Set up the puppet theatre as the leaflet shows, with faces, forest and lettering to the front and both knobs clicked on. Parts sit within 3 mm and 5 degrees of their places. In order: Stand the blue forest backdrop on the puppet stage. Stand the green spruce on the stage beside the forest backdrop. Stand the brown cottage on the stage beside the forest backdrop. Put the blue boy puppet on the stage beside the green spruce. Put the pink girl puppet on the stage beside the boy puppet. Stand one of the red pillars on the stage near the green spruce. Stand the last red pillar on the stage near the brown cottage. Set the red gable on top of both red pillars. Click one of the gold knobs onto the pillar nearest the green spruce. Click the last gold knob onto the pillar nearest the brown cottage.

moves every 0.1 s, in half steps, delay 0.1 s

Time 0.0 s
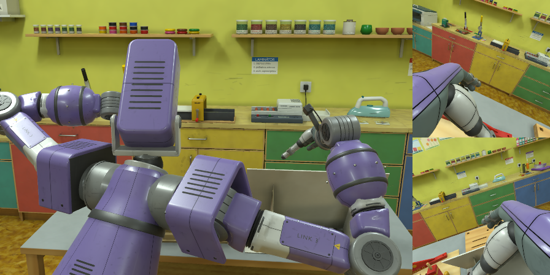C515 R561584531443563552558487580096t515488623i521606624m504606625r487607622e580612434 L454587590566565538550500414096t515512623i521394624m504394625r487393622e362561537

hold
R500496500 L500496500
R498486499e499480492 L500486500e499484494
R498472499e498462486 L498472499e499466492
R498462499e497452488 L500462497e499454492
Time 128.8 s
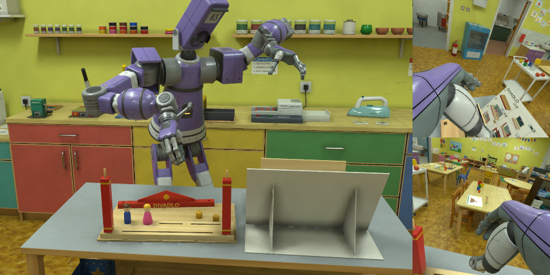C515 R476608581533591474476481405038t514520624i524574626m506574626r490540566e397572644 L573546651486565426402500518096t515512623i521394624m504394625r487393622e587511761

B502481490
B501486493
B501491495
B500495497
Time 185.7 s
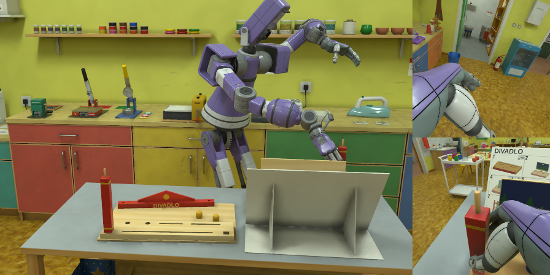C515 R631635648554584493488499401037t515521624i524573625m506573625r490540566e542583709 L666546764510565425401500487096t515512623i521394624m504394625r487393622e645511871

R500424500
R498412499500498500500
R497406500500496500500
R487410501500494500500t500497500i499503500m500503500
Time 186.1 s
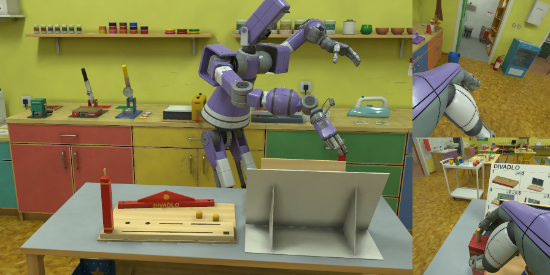C515 R631618648554584493489499401037t515521624i524573625m506573625r490540566e538576706 L666546764510565425401500487096t515512623i521394624m504394625r487393622e645511871

R467426506500484500500t500496500i499504500m500504500
R445444508500474503500
R430454509499466504500
R423460511500462503500
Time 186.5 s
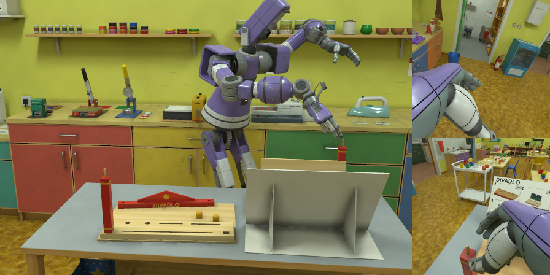C515 R622603649553585500503498400044t515517624i523577625m506577626r490540566e527569701 L666546764510565425401500487096t515512623i521394624m504394625r487393622e645511871

R423466511500462503500
R426466511499462502500
R443474508499470502500
R459482505500480503500
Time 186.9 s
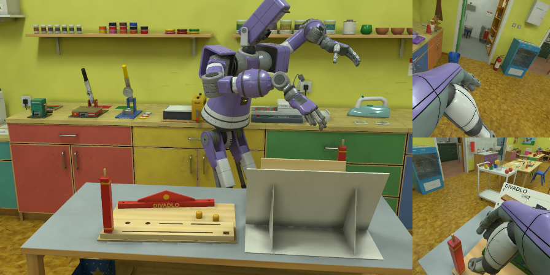C515 R606596652550586513530497405045t515517624i523577625m506577626r490540566e507565699 L666546764510565425401500487096t515512623i521394624m504394625r487393622e645511871

R480492503502490501500
hold
hold
R500500500
hold
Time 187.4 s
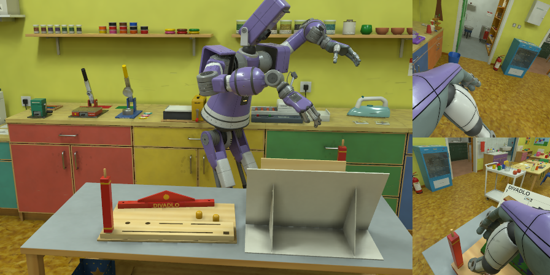C515 R602594653548586517536498407045t515517624i523577625m506577626r490540566e502564700 L666546764510565425401500487096t515512623i521394624m504394625r487393622e645511871

B501498499
B502495496
B503492493
B504489490
B506486487
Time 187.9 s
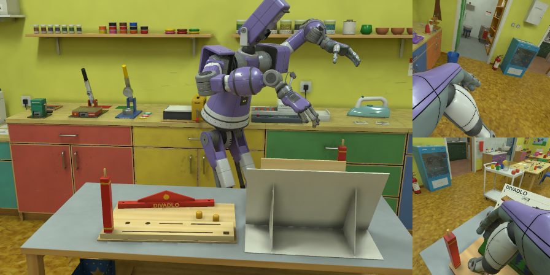C515 R599594651548586516535498406045t515517624i523577625m506577626r490540566e500564699 L665546761509565425401500488096t515512623i521394624m504394625r487393622e645511868

B507483485
B508480482
B509477480
B510474477
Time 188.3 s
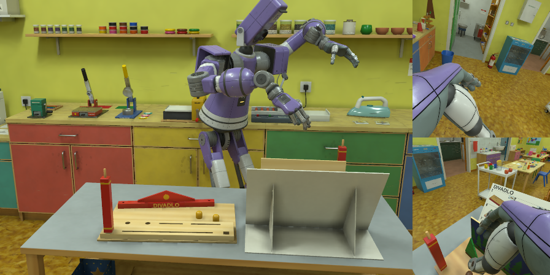C515 R588594642549586514531498405045t515517624i523577625m506577626r490540566e491564694 L658546749505565424400500493096t515512623i521394624m504394625r487393622e643511857

B511472476
B512470474
B512468472
B513466470
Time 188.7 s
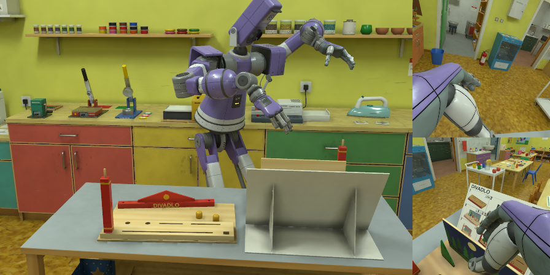C515 R568594627550586511524498403045t515517624i523577625m506577626r490540566e475564687 L646546729500565424400500500096t515512623i521394624m504394625r487393622e639511837

B514464469
B514463468
B514462467
B514462466
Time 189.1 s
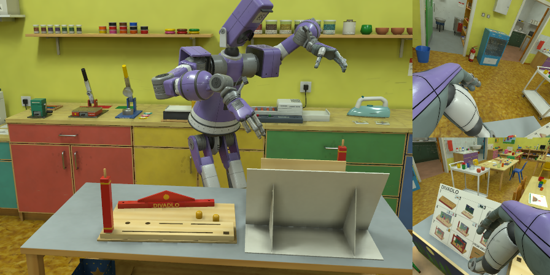C515 R542594611551586506515498401045t515517624i523577625m506577626r490540566e454564679 L629546705493565425400500510096t515512623i521394624m504394625r487393622e632511814

B515461466
B515460465
B515460465
B514461466
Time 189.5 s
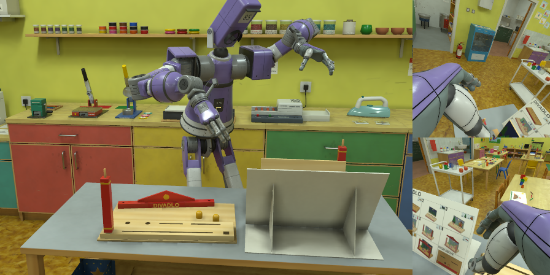C515 R511594597551586500504498400045t515517624i523577625m506577626r490540566e431564674 L607546681485565426402500520096t515512623i521394624m504394625r487393622e622511789

B514462467
B514463468
B514464469
B513466470
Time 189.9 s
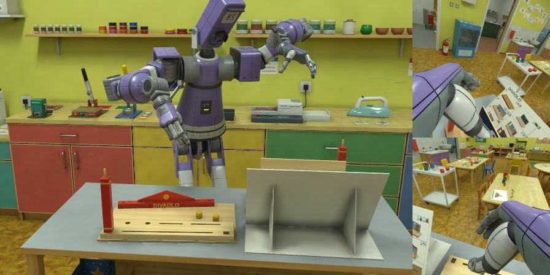C515 R479594586551586495494498400045t515517624i523577625m506577626r490540566e408564671 L583546660477565428405500530096t515512623i521394624m504394625r487393622e609511765

B513467471
B512469473
B511471475
B510474477
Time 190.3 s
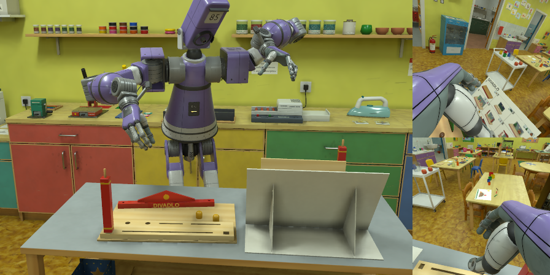C515 R454594580550586491486498401045t515517624i523577625m506577626r490540566e387564670 L564546645472565430407500538096t515512623i521394624m504394625r487393622e596511746

B509477479
B508480482
B507481484
B506484487
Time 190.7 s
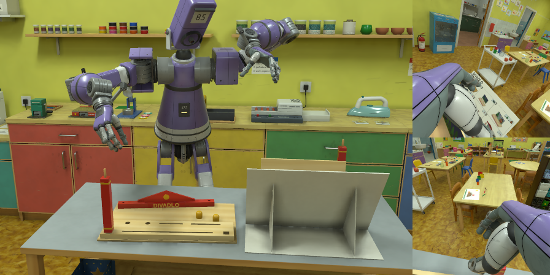C515 R429594576550586487479498402045t515517624i523577625m506577626r490540566e372564670 L544546632466565432410500544096t515512623i521394624m504394625r487393622e586511733

B505488489
B504491492
B503494495
hold
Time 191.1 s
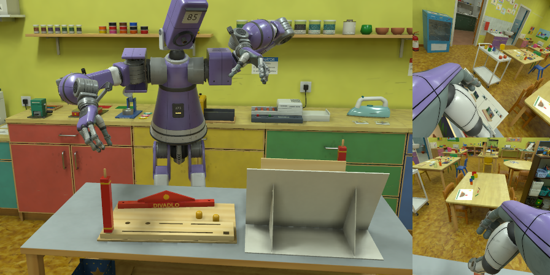C515 R418594575549586486475498403045t515517624i523577625m506577626r490540566e364564671 L535546627464565433412500548096t515512623i521394624m504394625r487393622e580511726

hold
hold
hold
hold
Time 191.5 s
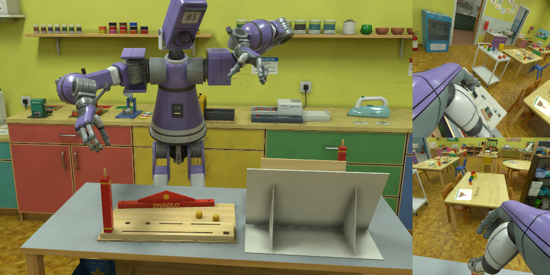C515 R417594574549586486475498403045t515517624i523577625m506577626r490540566e363564671 L534546627464565433412500548096t515512623i521394624m504394625r487393622e580511726

hold
R501512496500494500500
R501528491502488501500
R502544487503480502500
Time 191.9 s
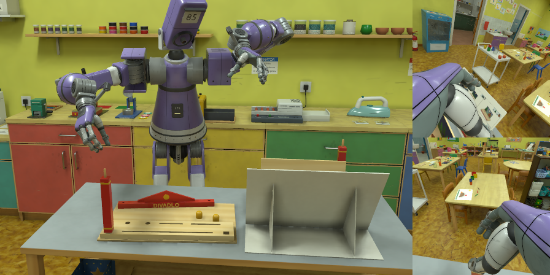C515 R417595574549586486477498403045t515517624i523577625m506577626r490540566e364564671 L534546627464565433412500548096t515512623i521394624m504394625r487393622e580511726

R503554482502474501500
R502548484502478501500
R503534490502484501500
R501518496
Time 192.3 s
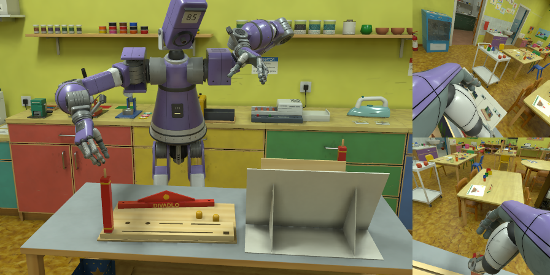C515 R418605571550587496493500400045t515517624i523577625m506577626r490540566e368568667 L534546626464565434412500548096t515512623i521394624m504394625r487393622e580511726

R500506500499498502500
hold
hold
R498508499
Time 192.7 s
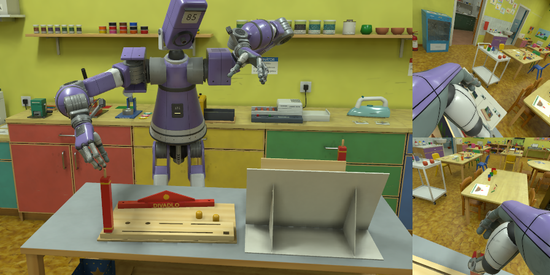C515 R418607571549587498496500400045t515517624i523577625m506577626r490540566e369569667 L534546627464565433412500548096t515512623i521394624m504394625r487393622e580511726

R498518499
R500532500
R502546501
R500554500
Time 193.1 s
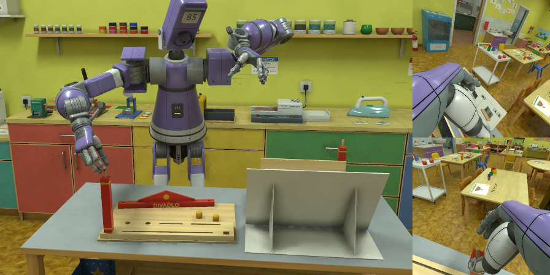C515 R418611571549587498496500400045t515517624i523577625m506577626r490540566e370571667 L534546627464565433412500548096t515512623i521394624m504394625r487393622e580511726

R500558500
R500560500
R500562500
R500560500
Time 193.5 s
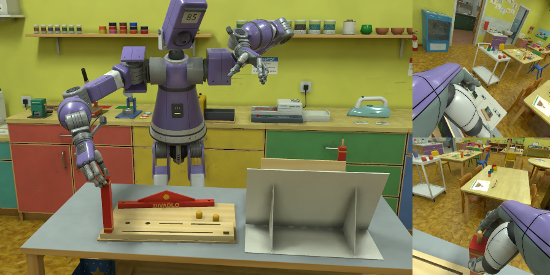C515 R418622571549587498496500400045t515517624i523577625m506577626r490540566e372576667 L534546627464565433412500548096t515512623i521394624m504394625r487393622e580511726

R500560500
R500552500
R498540499
R500530500
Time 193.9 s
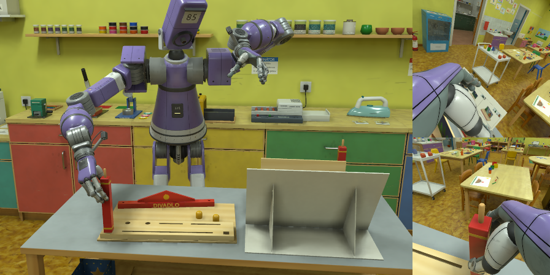C515 R418636571549587498497500400045t515517624i523577625m506577626r490540566e375582667 L534546627464565433412500548096t515512623i521394624m504394625r487393622e580511726

R502518501
hold
hold
hold
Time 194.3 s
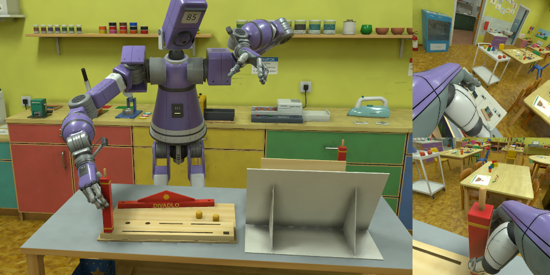C515 R418641571549587498496500400045t515517624i523577625m506577626r490540566e377584667 L534546627464565433412500548096t515512623i521394624m504394625r487393622e580511726

Rt500506500i500496500m500495500
hold
Rt500506500i500496500m500495500
Rt500505500i500496500m500495500
Rt500504500i500496500m500495500
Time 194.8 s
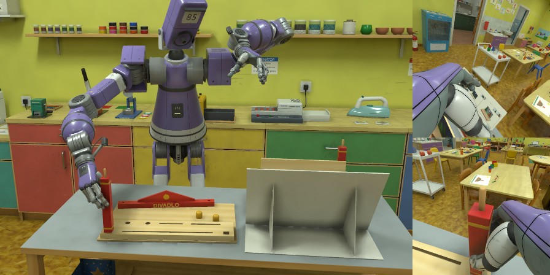C515 R418641571549587498496500400034t515523624i523573625m506572626r490540566e377584667 L534546627464565433412500548096t515512623i521394624m504394625r487393622e580511726

Rt500504500i500496500m500495500
Rt500504500i500496500m500494500
Rt500504500i500496500m500494500
Rt500500499i500496500m500500499
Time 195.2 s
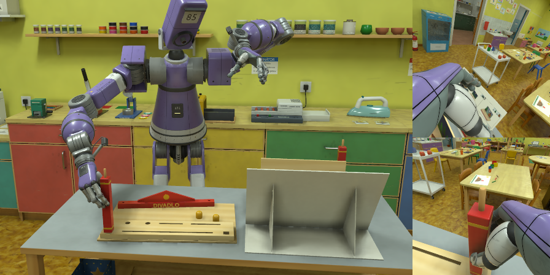C515 R418641571549587498496500400026t515526625i523568625m506566626r490540566e377584667 L534546627464565433412500548096t515512623i521394624m504394625r487393622e580511726

Rt500500499i500496500
Rt500507498i500499499m500495498
Rt501519495i499494498m500489497r500500498
Rt503528491i499490496m500485495r500500497
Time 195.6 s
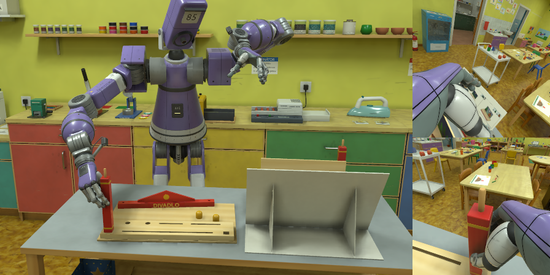C515 R418641571549587498496500400026t515525624i523566625m506566625r490540566e377584667 L534546627464565433412500548096t515512623i521394624m504394625r487393622e580511726

Rt503530489i499487496m499485494
R500496500t503529490m499484494r500500497
R500490500r500500497
R501478498
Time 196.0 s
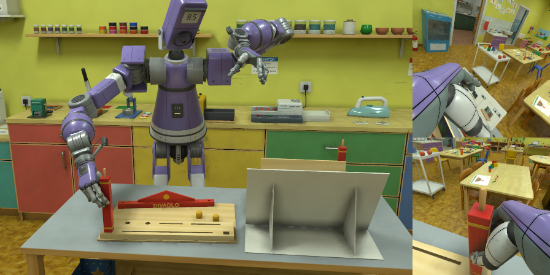C515 R418640571549587498496500400022t515528624i524565625m506565626r490540562e377584667 L534546627464565434412500548096t515512623i521394624m504394625r487393622e580511726

R501464498500502500500m499484493r500500497
R509454494500506500500
R523452489501512498500
R533456484501520498500r500501498
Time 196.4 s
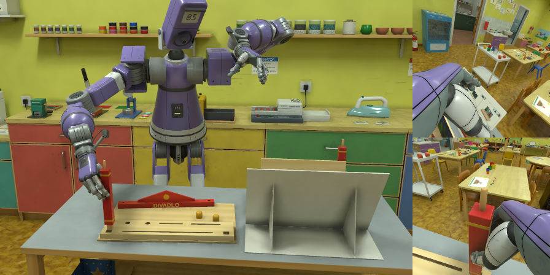C515 R419632570549587496493500400022t515528624i524565625m507565626r490540559e375580667 L534546627464565433412500548096t515512623i521394624m504394625r487393622e580511726

R542462479500526500500
R542470479502524501500
R534480483500518500500r500501499
R517488490500512500500
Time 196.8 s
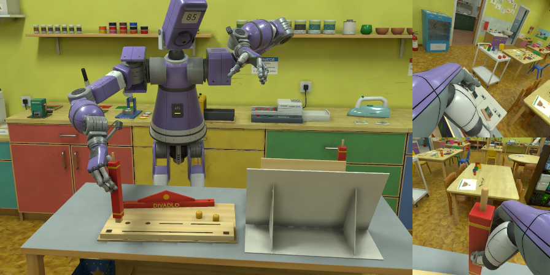C515 R428625565547587489476500403022t516528624i524565625m507565626r490541557e378576663 L534546627464565433412500548096t515512623i521394624m504394625r487393622e579511726

R507496497500506500500
Rr500501499
R500500500
hold
B498502502
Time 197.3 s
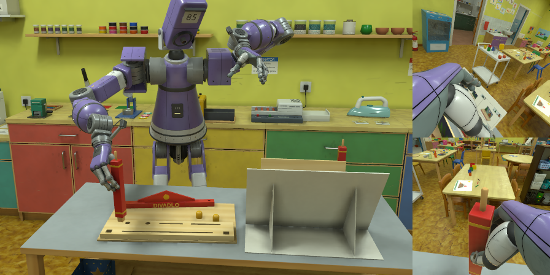C515 R429624564547587486472500404022t516528624i524565625m507565626r490543556e379576662 L534546627464565434412500548096t515512623i521394624m504394625r487393622e580511726

B491505509
B481510518
B470516528
B462521535
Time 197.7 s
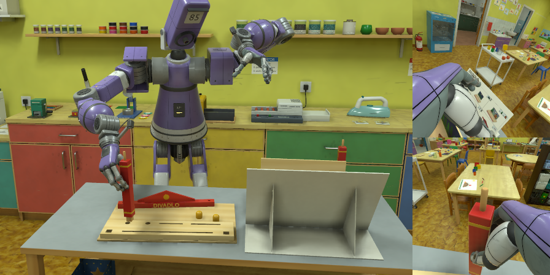C515 R438624568548587489476500403022t516528624i524565625m507565626r490543556e384576664 L540547634466566432410500545096t515512623i521394624m504394625r487393622e582511733

B454525543
B448527548
B445528551
B442529554
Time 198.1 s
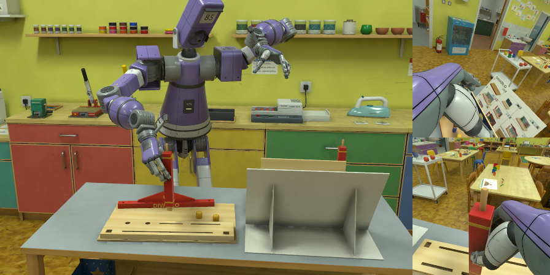C515 R472624588549587495489500401022t516528624i524565625m507565626r490543556e403576674 L564546668476565428405500532096t515512623i521394624m504394625r487393622e591511768

B443529554
B443529554
Rt503528490m499483492 B448527549
B453524544
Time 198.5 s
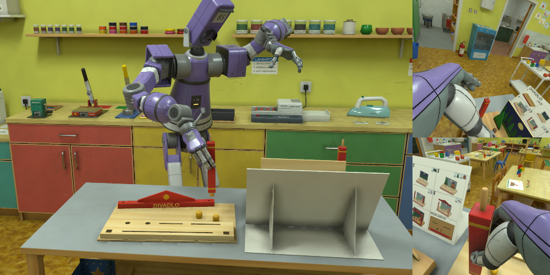C515 R503624614549587502504500400022t516528624i524565625m507565626r490543556e425576691 L583546706486565425402500518096t515512623i521394624m504394625r487393622e595511814

B460520537
B468517530
B478513522
B488507513
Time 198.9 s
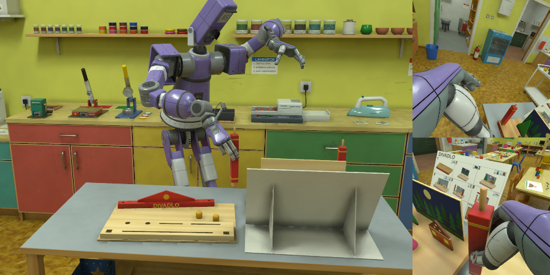C515 R527623641548587508517500401022t516528624i524565625m507565625r490543556e439576706 L595546742496565424400500505096t515512623i521394624m504394625r487393622e593511849

hold
hold
hold
hold
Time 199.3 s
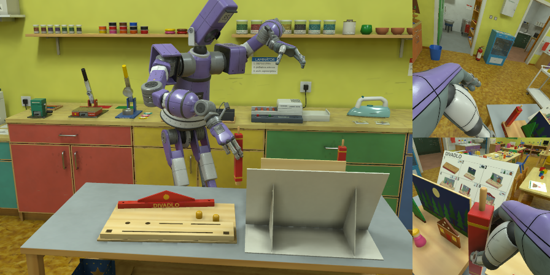C515 R529624643548587509518500402022t516528624i524565625m507565625r490543556e442576708 L595546745497565424400500504096t515512623i521394624m504394625r487393622e593511854

hold
hold
hold
R511502508500504500500
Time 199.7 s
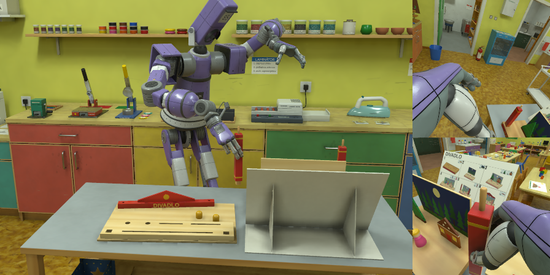C515 R530624643548587509518500402022t516528624i524565625m507565625r490543556e442576708 L596546745497565424400500504096t515512623i521394624m504394625r487393622e593511854

R526504521500510500500
R546508535499518502500
R561512546499522502500
R566514549499524502500
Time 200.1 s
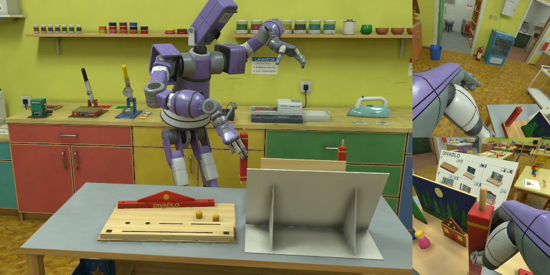C515 R537625648548587504508499400022t516528624i524565625m507565625r490543556e444578708 L596546745497565424400500504096t515512623i521394624m504394625r487393622e593511854

R561516546499524502500
R547520534499518502500
R529524521500510500500
R513522509500506500500
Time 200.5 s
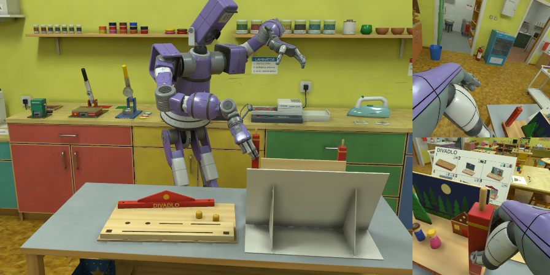C515 R548629657548588496493499400022t516528624i524565625m507565625r490543556e455582710 L596546745497565424400500504096t515512623i521394624m504394625r487393622e593511854

R502516501
R498508499
hold
hold
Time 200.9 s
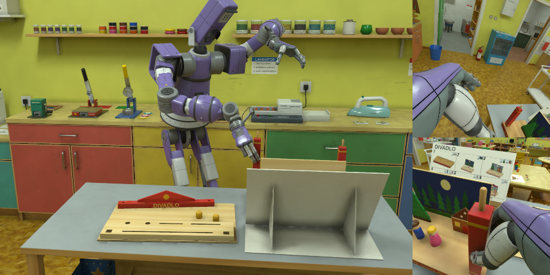C515 R549632657548588495492499400022t516528624i524565625m507565625r490543556e458584711 L596546745497565424400500504096t515512623i521394624m504394625r487393622e593511854

R499502502
hold
R500504500
R500508500
R500510500
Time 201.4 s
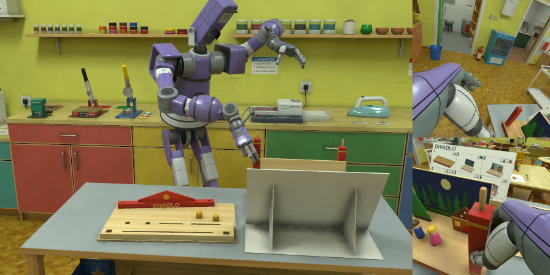C515 R549633657548588495492499400022t516528624i524565625m507565625r490543556e458584711 L596546745497565424400500504096t515512623i521394624m504394625r487393622e593511854

R500508500
R500506500
hold
Ri498489497m499483491
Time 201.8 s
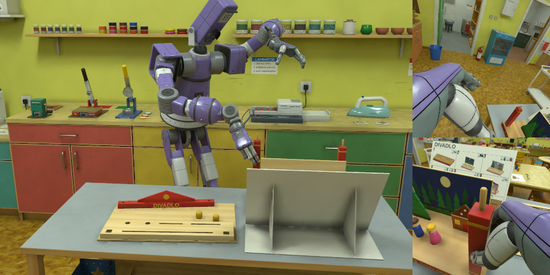C515 R549635657548588495492499400022t516528624i524565625m507565625r490543556e458585712 L596546745497565424400500504096t515512623i521394624m504394625r487393622e593511854

hold
R500500500
hold
hold
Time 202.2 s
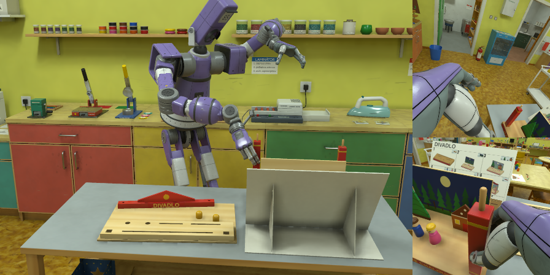C515 R549635657548588495492499400022t517528624i523565625m507564625r490543556e458585712 L596546745497565424400500504096t515512623i521394624m504394625r487393622e593511854

R500502500
R500504500
R500506500500498500500
R500508500
R498512499
